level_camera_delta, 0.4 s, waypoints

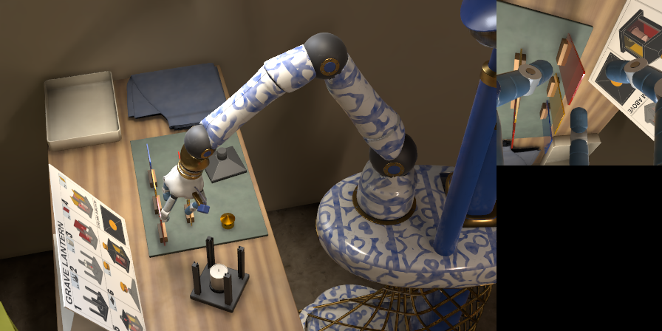R -190 1377 1167, -31 95 5, -95 -31 -4, 53, tips 0 -35 147, 30 18 147, -30 17 147. Base. Camera 2384, -1 73 69, 100 1 0

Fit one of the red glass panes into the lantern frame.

R450514551503478502499i500500500m500500500 B500500500
